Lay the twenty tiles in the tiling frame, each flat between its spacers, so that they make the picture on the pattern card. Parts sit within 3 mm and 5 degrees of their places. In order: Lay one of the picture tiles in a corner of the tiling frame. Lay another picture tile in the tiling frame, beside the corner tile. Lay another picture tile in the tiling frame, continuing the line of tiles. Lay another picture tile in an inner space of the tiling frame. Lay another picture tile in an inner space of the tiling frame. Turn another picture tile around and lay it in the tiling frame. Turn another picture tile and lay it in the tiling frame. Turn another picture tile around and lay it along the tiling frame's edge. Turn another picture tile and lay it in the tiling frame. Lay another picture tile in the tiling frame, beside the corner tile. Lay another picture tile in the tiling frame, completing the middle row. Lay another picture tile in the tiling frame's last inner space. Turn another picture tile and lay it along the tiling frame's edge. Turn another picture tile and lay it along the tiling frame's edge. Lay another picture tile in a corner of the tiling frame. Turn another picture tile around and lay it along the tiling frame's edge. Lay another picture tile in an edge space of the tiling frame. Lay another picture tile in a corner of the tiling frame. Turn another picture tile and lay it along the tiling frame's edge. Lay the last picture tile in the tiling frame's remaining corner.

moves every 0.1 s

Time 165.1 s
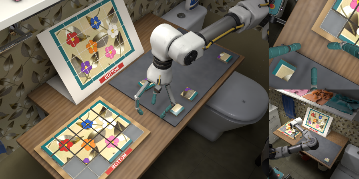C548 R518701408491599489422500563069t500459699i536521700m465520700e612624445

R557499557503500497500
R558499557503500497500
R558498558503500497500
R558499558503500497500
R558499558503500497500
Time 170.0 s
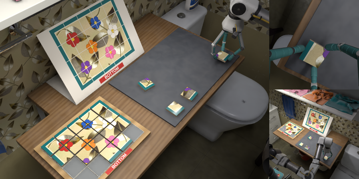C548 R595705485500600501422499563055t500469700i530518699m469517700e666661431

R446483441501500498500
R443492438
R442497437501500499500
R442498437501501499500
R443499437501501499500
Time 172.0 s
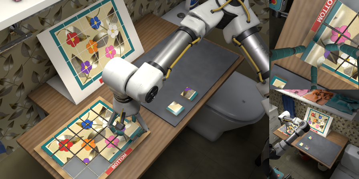C548 R495701381510599511423501564053t500472699i530518700m470517699e561610425

R444503439501501500500m509498498e437505448
R450504444501501500500
R457505452501500500500i491498498m509498499
R469507465501500500500t500501500
R480507477
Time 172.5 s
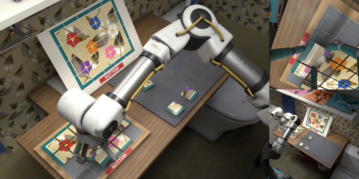C548 R475703361511599512424501565053t500472699i530518700m470517699e538613404

R490504488
R496501494
hold
hold
hold
hold
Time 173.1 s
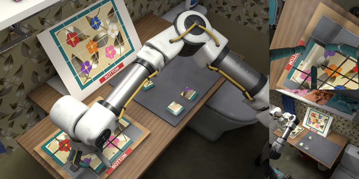C548 R471705357511599513424500565053t500471699i530518700m470517700e535615401

hold
R501499499
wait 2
R502505499t500501500i492498499m508499499
R502510498500501500500t500499500i493499499m507499499
R502513498
R501511498i494499499m506499499
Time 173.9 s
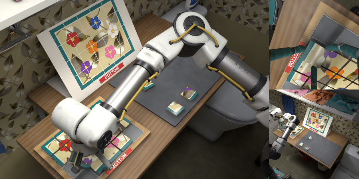C548 R471707357511599512424500565054t500470699i531518700m470517700e535616402

R501507498t500502500i495497499m505497499
Rt500501500
R501501499t500498500i498499500m503499499
R501500499t500492500i503501500m499502499e499499498
Rt500489501i505503501m496504500
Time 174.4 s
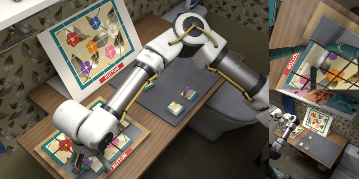C548 R471709356511599512424500566057t500468699i530518699m468517699e535617402

Ri506503501
Rt500496500i507503501m497503500
Ri507504501m499501500
Ri508504501
Ri502501500
R501495498
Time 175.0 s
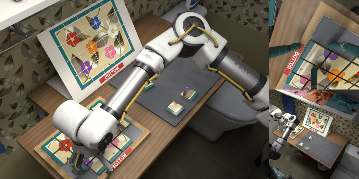C548 R471709356511599512424500566070t500459699i536521699m464521699e535616402

R500489498
R503483501i499500500
R507482505i499499500
R517484514500500501500
R528487524499501501500
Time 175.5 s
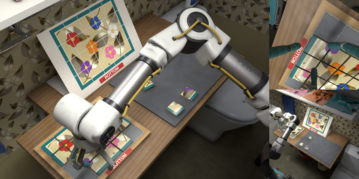C548 R474704358511599512424500565070t500459699i536521699m464521699e538613404

R540489535498501502500i499500500e541490542
R549492543497501502500e551491548
R554495547497501502500
R556497549497501502500
R556499549498501502500
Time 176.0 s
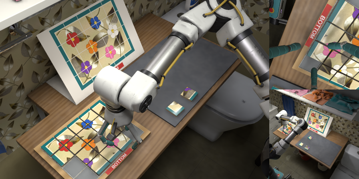C548 R491701374507599509425500566070t500459699i536521699m464521699e561610424

R556499549498501502500e571509543
R556499549498501502500e575512538
R556499549497501502500e579518534
R556501549497501501500e581524530
R556502549497501501500e583529524
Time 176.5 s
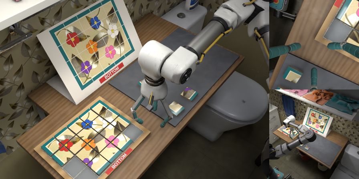C548 R518701398503600504426499568070t500459699i536521699m464521699e595616441

R553503545498501501500e578531517
R547504540499501501500e569532511
R537506531499501501500e555529506
R526506522
R515505512
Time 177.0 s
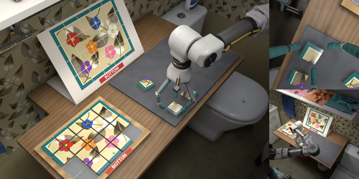C548 R537703415500600500427500569070t500459699i536521699m464521699e623628445

R507503505
hold
hold
hold
R500507499
R499515499499501501500
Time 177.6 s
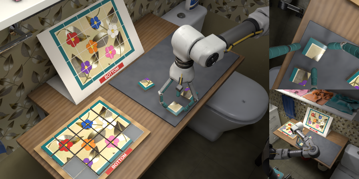C548 R539705416501600501427500569070t500459699i536521699m464521699e625630445

R500519499
R500517499
R500511498
R500506498t500503500i498499500m502499500
Rt500505500i496497500m504498500
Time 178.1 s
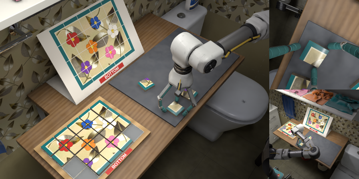C548 R539711416500600500428500569070t500459699i536521699m464521699e625633446

R500500499t500505500m504498500
R500500499t500505500i496497500m504498500
Rt500505500i496498500m504497500
Rt500505500i495498500m504497500
Rt500505500i500501500m501500500
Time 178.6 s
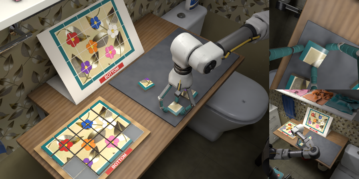C548 R538712416500600500428500569056t500468700i531517700m468518700e625633446

Rt500502499i497499499m503499499
Rt500505498i492495498m508495498
Rt500504499i491495498
hold
Rm508496499
hold
Rm508497499
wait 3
R497491496501496500500
R493482493501491501500
R485472487502482501500e487483498
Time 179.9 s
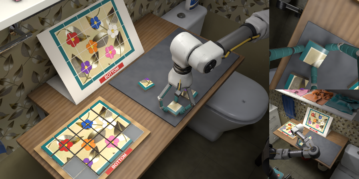C548 R538710416499600500425499566055t500469699i530517699m469517699e624632446

R478468482502473502500e480479497
R471474476503464502500e469477496
R466483473504459502500
R463492471505456502500
R462497470505455502500
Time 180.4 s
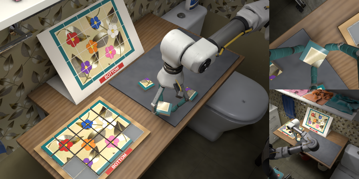C548 R525701407496600504402495520055t500469699i530517699m469517699e609623445

R462499470506455502500e458491494
R463500470506455502500e459494493
R463501470507455501500e457495491
R464503471507455500500e459498491
R467504474507460500500e462499490
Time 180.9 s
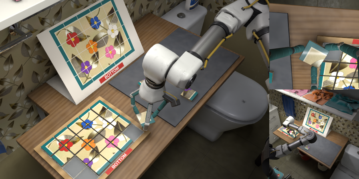C548 R508701395490599509412496453055t500469699i530517699m469517699e589619441

R471505477506465500500e468503492
R479506483504475501500e479502494
R487507488503483501500i492497499e486505497
R494505493
R498501496501496500500
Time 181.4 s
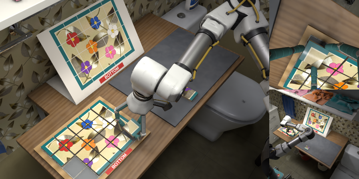C548 R498704389487598511434500425055t500469699i530517699m469517699e578619438

R500500498500499500500
hold
hold
hold
R501504498500501500500i493498499m507498499
